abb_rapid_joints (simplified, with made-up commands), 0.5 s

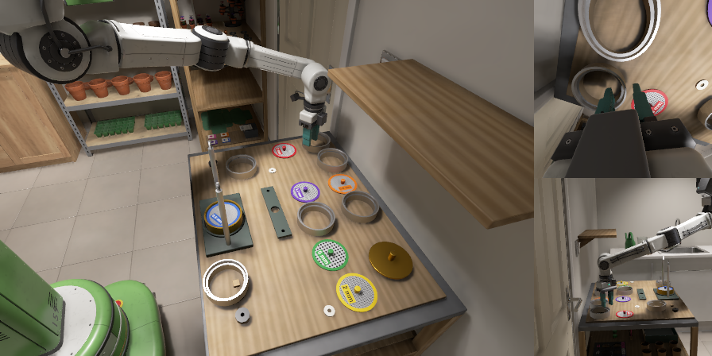R joints -30 76 104 40 -92 -70 52, 956 65 66, 0 0 -100, -89 -45 0, 35. Torso joints 548. Base. Camera 467 -651 658, 30 68 -67, 91 -42 -2
MoveAbsJ [-30.4,76.2,104.5,39.9,-92.0,-70.4,52.3], v10, fine, tool0;
g_MoveTo 35.2;
Set_torso [547.5];
Set_base [0.0,0.0,0.0];

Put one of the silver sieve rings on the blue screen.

MoveAbsJ [-28.3,72.9,103.6,34.5,-91.2,-68.5,55.1], v80, fine, tool0;
Set_base [0.1,0.0,0.0];
